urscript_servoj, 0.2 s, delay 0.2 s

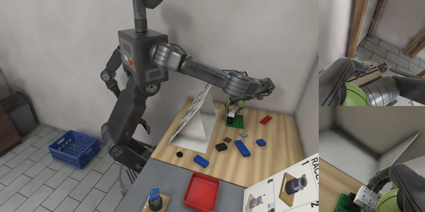R joints 64 54 -83 67 121 -96 -117, 394 -334 853, -15 8 -99, -59 79 16, 26, tips 15 25 124, 23 66 125, 6 66 125, -10 43 56, -22 41 51. L joints -37 25 -28 68 130 -33 -81, -9 111 556, -35 -70 -63, -94 27 21, 96, tips 15 12 123, 21 -106 124, 4 -106 125, -12 -107 122, -28 -104 102. Torso joints 449. Base. Camera -365 -948 1464, 37 76 -53, 89 -46 -4
servoj([1.1232, 0.9510, -1.4417, 1.1689, 2.1143, -1.6785, -2.0494]) # right
rq_move(187) # right
set_thumb([0.015, 0.025, 0.124]) # right
set_index([0.023, 0.066, 0.125]) # right
set_middle([0.006, 0.066, 0.125]) # right
set_ring([-0.010, 0.043, 0.056]) # right
set_little([-0.022, 0.041, 0.051]) # right
servoj([-0.6513, 0.4363, -0.4897, 1.1896, 2.2720, -0.5694, -1.4128]) # left
rq_move(0) # left
set_thumb([0.015, 0.012, 0.123]) # left
set_index([0.021, -0.106, 0.124]) # left
set_middle([0.004, -0.106, 0.125]) # left
set_ring([-0.012, -0.107, 0.122]) # left
set_little([-0.028, -0.104, 0.102]) # left
set_torso([0.449])
set_base([0.000, 0.000, 0.0000])

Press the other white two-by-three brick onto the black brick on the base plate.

servoj([1.1003, 0.9253, -1.4530, 1.1519, 2.0811, -1.6954, -2.1134]) # right
rq_move(225) # right
set_thumb([0.018, 0.056, 0.113]) # right
set_index([0.021, 0.051, 0.120]) # right
set_middle([0.005, 0.049, 0.119]) # right
set_little([-0.022, 0.042, 0.051]) # right
set_ring([-0.013, -0.107, 0.122]) # left
set_base([0.000, 0.000, 0.0001])
